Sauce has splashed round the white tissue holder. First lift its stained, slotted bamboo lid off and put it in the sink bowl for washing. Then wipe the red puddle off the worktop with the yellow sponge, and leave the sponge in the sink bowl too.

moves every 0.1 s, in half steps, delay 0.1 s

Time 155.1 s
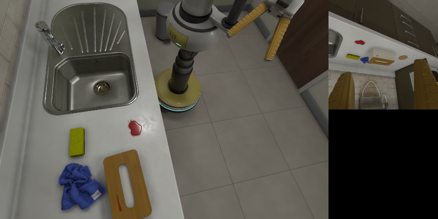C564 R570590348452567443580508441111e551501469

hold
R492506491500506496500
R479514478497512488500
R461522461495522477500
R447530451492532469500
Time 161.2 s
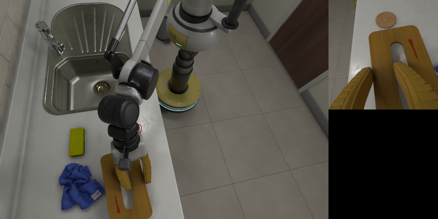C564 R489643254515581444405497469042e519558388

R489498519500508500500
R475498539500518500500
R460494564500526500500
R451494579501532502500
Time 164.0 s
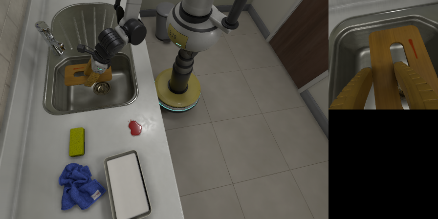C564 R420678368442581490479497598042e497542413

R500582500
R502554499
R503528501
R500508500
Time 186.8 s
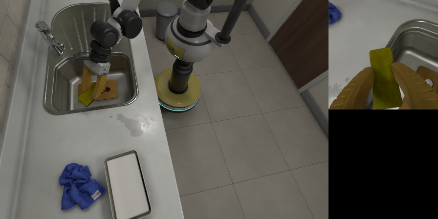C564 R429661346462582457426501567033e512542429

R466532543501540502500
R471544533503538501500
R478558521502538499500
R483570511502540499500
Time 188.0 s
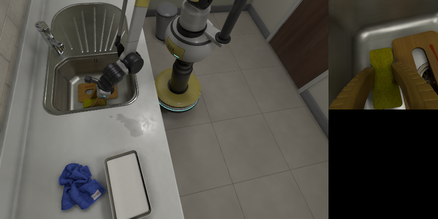C564 R420706354445583488479500598033e496574406

R502518499
hold
hold
hold
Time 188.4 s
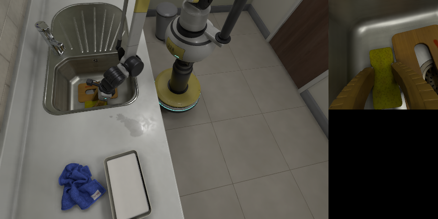C564 R420709354445583488479500598033e496576405

R500500500500500500529
hold
hold
hold
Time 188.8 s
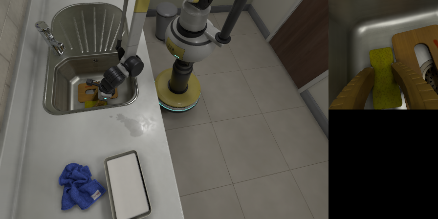C564 R420709354445583488479500598042e496576405

hold
hold
R500488500
R500470500
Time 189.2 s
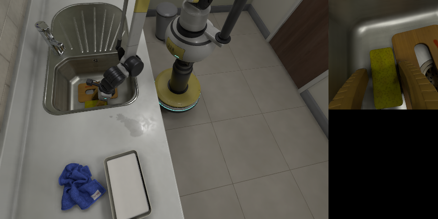C564 R420708354445583488479500598062e496575406

R502444503
R509422506
R519410514
R529406524
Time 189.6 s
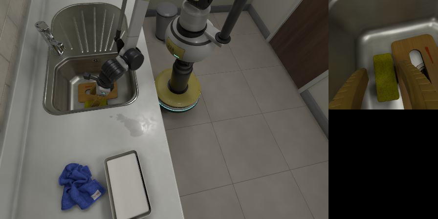C564 R422693356446583489479500598062e501562411

R535406530500500500540
R538408533501500502540
R537410531499500503540
R538414530498500501540
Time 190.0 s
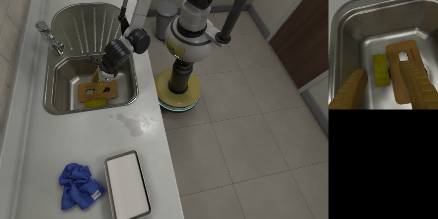C564 R430673362445583489479500598085e513545423

R531428526500500500526
R521448518
R512470511
R505488504
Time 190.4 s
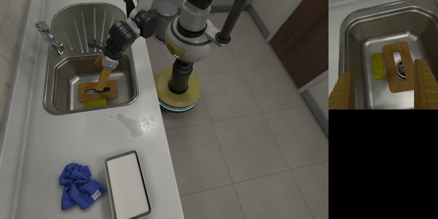C564 R435661366446583489479500598111e521537431

hold
R499500498
hold
hold
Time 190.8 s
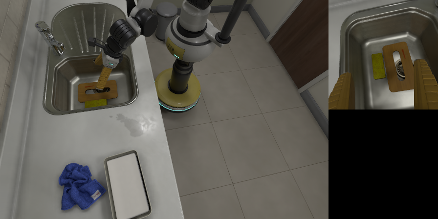C564 R435661366445583489479500598111e521537431

hold
hold
hold
hold
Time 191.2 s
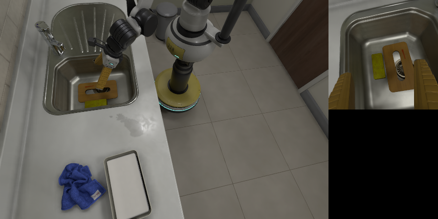C564 R435661366445583489479500598111e521537431

hold
hold
hold
hold
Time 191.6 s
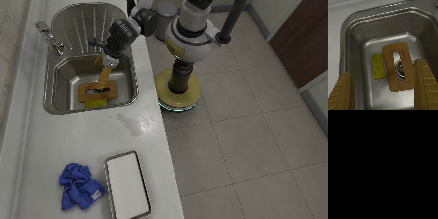C564 R435661366445583489479500598111e521537431

hold
hold
hold
hold
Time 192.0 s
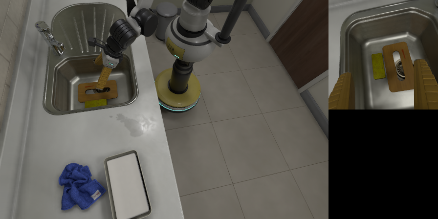C564 R435661366445583489479500598111e521537431

done
